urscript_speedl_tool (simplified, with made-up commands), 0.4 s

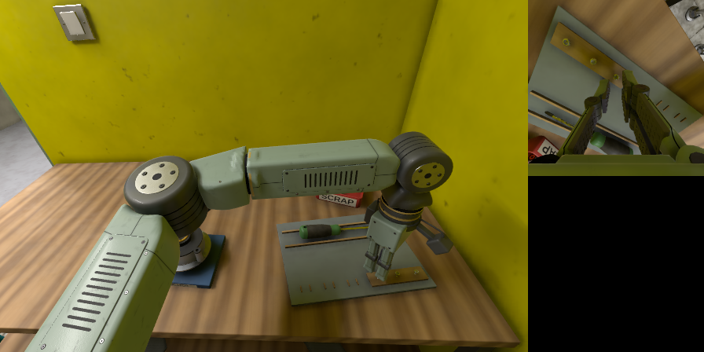R 208 456 310, 0 100 0, -75 0 -66, 16. Base. Camera 511, -3 58 81, 100 6 0

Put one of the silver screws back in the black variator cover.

speedl(in_tool([0.000, 0.000, 0.021, 0.00, 0.00, 0.00]), a=5)
rq_move(220)
set_base([0.000, 0.000, 0.000])
